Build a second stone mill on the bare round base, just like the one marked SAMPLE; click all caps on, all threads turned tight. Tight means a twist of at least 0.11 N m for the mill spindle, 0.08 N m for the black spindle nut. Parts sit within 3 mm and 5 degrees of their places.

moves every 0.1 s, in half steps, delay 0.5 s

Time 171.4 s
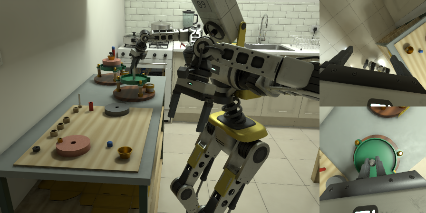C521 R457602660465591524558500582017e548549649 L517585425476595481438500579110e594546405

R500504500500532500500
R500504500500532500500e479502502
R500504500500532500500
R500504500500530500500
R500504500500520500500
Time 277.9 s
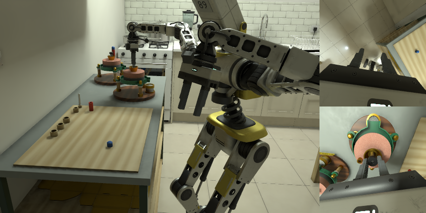C521 R458595659500600500523500403027e529543646 L519575423477595481436500577051e596542407

R500500500500394500500
R500500500500394500500e500516504
R500500500500394500500
R500500500500394500500
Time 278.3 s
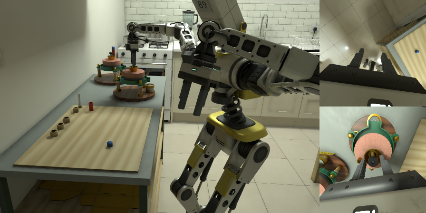C521 R458595659500600500536500407040e529544646 L519575423477595481436500577051e596542407

R500500500500394500500
R500500500500394500500e499512503
R500500500500394500500
R500500500500394500500
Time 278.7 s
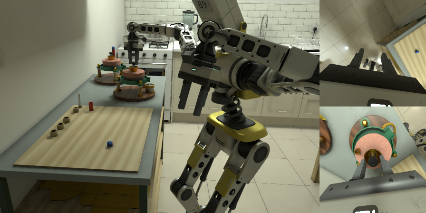C521 R458595659500600500587500451040e529546647 L519575423477595481436500577051e596542407

R500500500500394500500
R500500500500396500500e501510502
R500500500501396502500
R500500500501394502500
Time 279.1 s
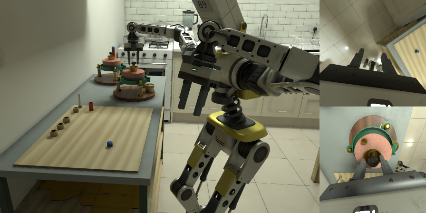C521 R458595659500600500596500528040e528548647 L519575423477595481436500577051e596542407

R501500502500394500500
R500500500500394500500e497514503
R500500500500394500500
R500500500500394500500
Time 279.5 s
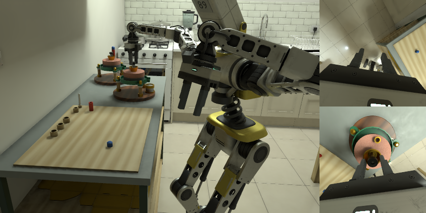C521 R458595659501600500547500588040e528549648 L519575423477595481436500577051e596543407

R500500500500394500500
R500500500500394500500
R500500500500394500500
R500498500500394500500e496510501
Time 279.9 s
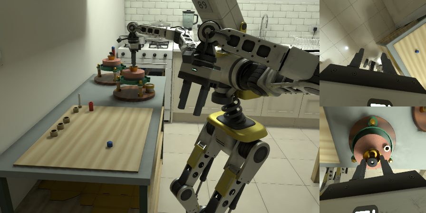C521 R458595659500600500470500595040e529551648 L519575423477595481436500577051e596542407

R500498500500394500500
R500500500500394500500
R500500500500394500500
R500500500500394500500e496508501
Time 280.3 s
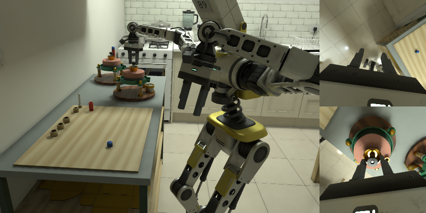C521 R458595659499600500411499545040e529552648 L519575423477595481436500577051e596542407

R500500500500394500500
R500502500500418500500
R500500500500462500500
hold
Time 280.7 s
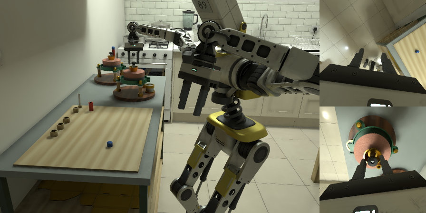C521 R458595659499600500406499467040e528553649 L519575423477595481436500577051e596543407

hold
R500500500502500499460
hold
R500500500500500500500
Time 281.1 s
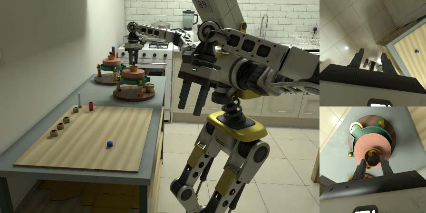C521 R458595659500600499452499412040e528554649 L519575423477595481436500577051e596542407

hold
R500500500500524500500
R500502500500566500500
R500502500500596500500e500500500
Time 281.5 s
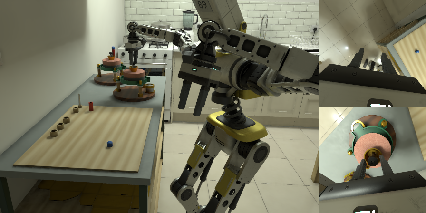C521 R458595659500600500455500411028e528554649 L519575423477595481436500577051e596542407

R500502500500604500500
R500502500500606500500
R500502500500606500500
R500502500500606500500e500500500
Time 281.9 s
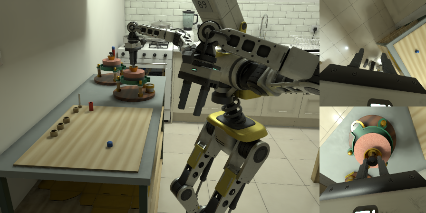C521 R458595659500600500443500418027e528553649 L519575423477595481436500577051e596542407

R498502501500606500500
R497502499500606500500
R497502499501606502500
R498502501501604502500e500496500
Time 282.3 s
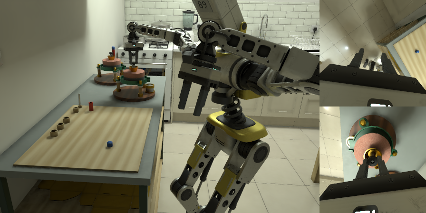C521 R458595659500600500404500472027e528553649 L519575423477595481436500577051e596542407

R498502501500604500500
R498502501500606500500
R498502501501606502500e500496500
R496502501501606502500
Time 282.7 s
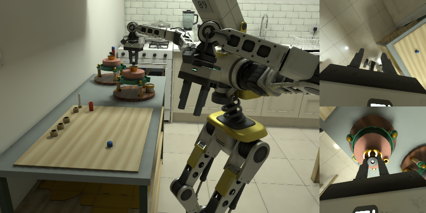C521 R458595659500600500413500549027e528552648 L519575423477595481436500577051e596542407

R496502501500606500500
R496502501500606500500
R496504501503606501500e502496499
R497504503502606499500
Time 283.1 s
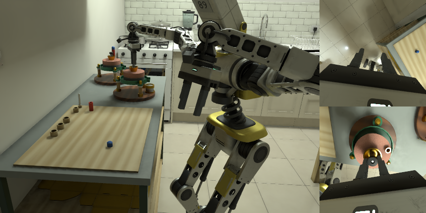C521 R458595659500600500484500599027e529551648 L519575423477595481436500577051e596542407

R497504503500606500500
R499504503502606499500
R499504503502606499500e497496499
R499504503500606500500
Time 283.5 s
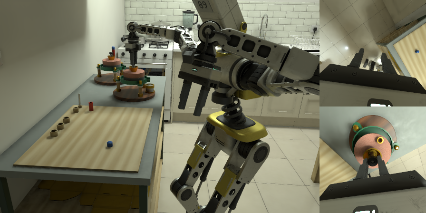C521 R458595659501600500551500586027e528549648 L519575423477595481436500577051e596542407

R499504503500606500500
R499504503502606499500
R499504503502606499500e499492498
R499504503500606500500
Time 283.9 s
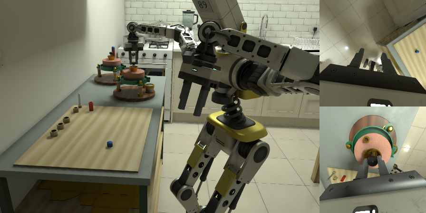C521 R458595659501600500597500524027e529547647 L519575423477595481436500577051e596542407

R501504502500606500500
R501504502500582500500
R501504502500540500500
hold
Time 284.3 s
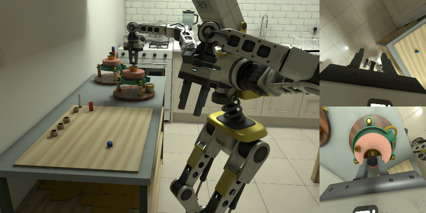C521 R458595659500600500585500447027e529545647 L519575423477595481436500577051e596543407

hold
R501504502499500498513
hold
hold
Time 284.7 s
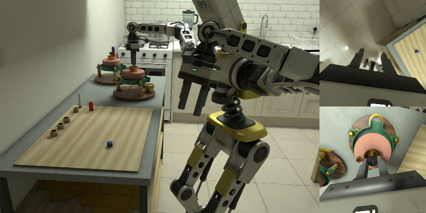C521 R458595659500600500528500404027e529543646 L519575423477595481436500577051e596542407

hold
R500500500501492502500
R500500500501456502500e501510504
R500500500500416500500
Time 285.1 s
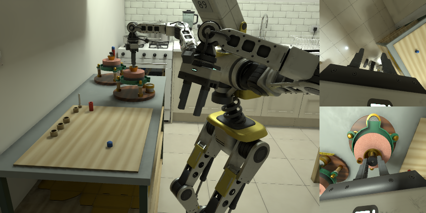C521 R458595659500600499523499403038e529543646 L519575423477595481436500577051e596542407

R500500500500398500500
R500500500500394500500
R500500500500394500500e497514503
R500500500500394500500
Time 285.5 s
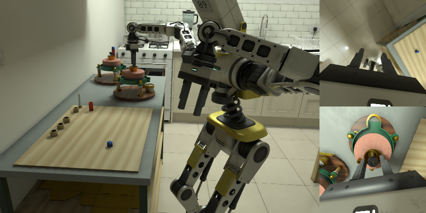C521 R458596659500600500529500404040e529544646 L519575423477595481436500577051e596542407

R500500500500394500500
R500500500500394500500
R500500500500394500500e497512503
R500500500500394500500
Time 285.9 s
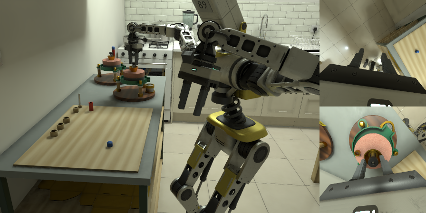C521 R458596659500600500582500442040e529545647 L519575423477595481436500577051e596542407

R500500500500394500500
R500500500500394500500
R500500500500394500500e501510502
R500500500501396502500
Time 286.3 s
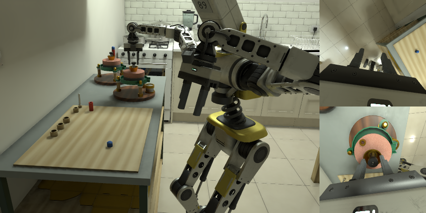C521 R458596659501600500598500518040e528547647 L519575423477595481436500577051e596543407

R500500500500396500500
R500498500500394500500
R500500500500394500500e499510503
R500500500500394500500
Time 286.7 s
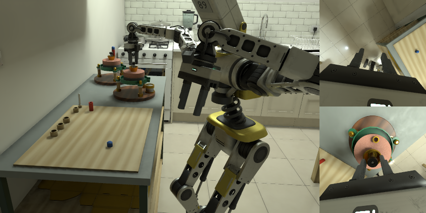C521 R458596659501600500555500583040e528549648 L519575423477595481436500577051e596543407

R498500501500394500500
R500500500500402500500
R500500500500438500500
hold
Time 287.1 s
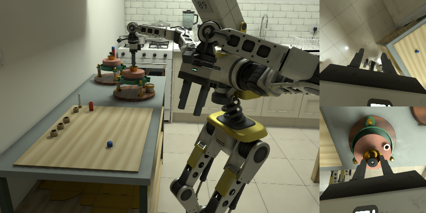C521 R458596659500600501470499595040e529551648 L519575423477595481436500577051e596543407

hold
R500500500500500500460
hold
hold
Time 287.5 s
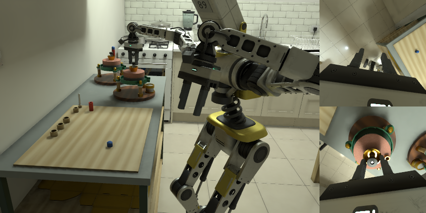C521 R458596659500600501414499550040e529552648 L519575423477595481436500577051e596543407

hold
R498500501500508500500
R498500501500544500500e498504501
R498500501500580500500
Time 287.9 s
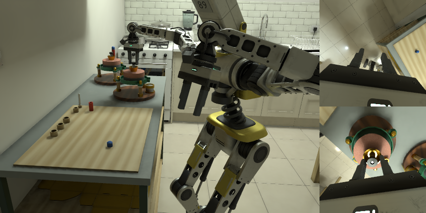C521 R458596659500600500412500547028e529552648 L519575423477595481436500577051e596543407

R498500501500598500500
R498500501500602500500
R498500501500604500500e497498499
R498500501500604500500
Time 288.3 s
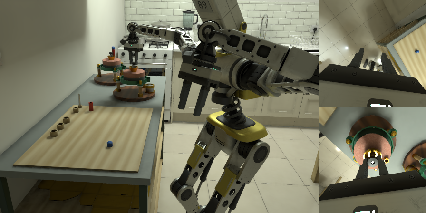C521 R458596659500600500413500549026e529552648 L519575423477595481436500577051e596543407

R498502501501604502500
R498502501501602502500
R498502501500602500500e502498499
R498502501500598500500
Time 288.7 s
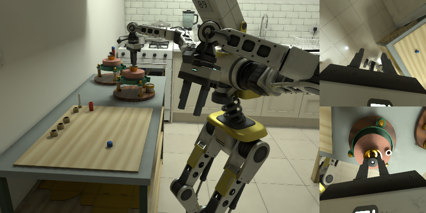C521 R458596659500600500470500595026e528551648 L519575423477595481436500577051e596542407

R498502501500568500500
R499502503500536500500
R499502503500520500500
R498502501500516500500
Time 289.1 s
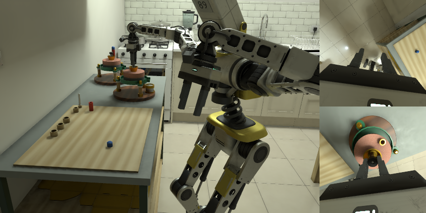C521 R458596659500600500536500593026e529549648 L519575423477595481436500577051e596543407

R500502500500514500500
R500502500500512500500
R500502500500508500500
hold
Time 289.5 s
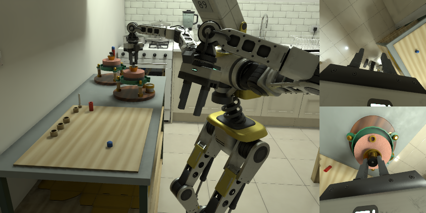C521 R458596659501600500578500563027e528549648 L519575423477595481436500577051e596542407

hold
R500502500500502500513
hold
R500500500500502500500
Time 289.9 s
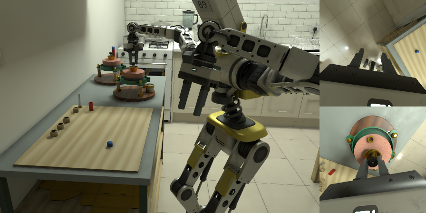C521 R458596659500600500582500557027e529549648 L519575423477595481436500577051e596542407

hold
R500490500
R500474500
R497468503500502500495
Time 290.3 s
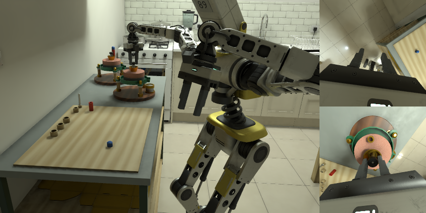C521 R458596659500600500583500556040e529549648 L519575423477595481436500577051e596542407

R494472511500504500500
R485488527500506500500
R477508546500512500500
R474530549500514500500
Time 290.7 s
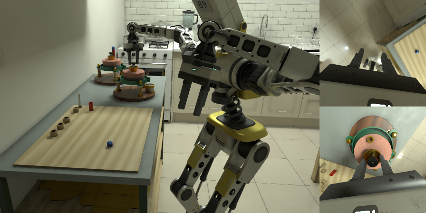C521 R458595659500600500584500555040e529548648 L519575423477595481436500577051e596542407

R479550540500510500500e471524498
R488556524502506499500
R494552511
R499540503
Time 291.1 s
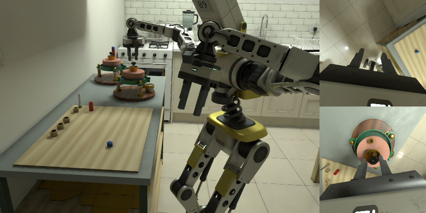C521 R456590662500600500585500553035e526548647 L519575423477595481436500577051e596542407

R500526500
R500512500501500502465
R500504500
hold
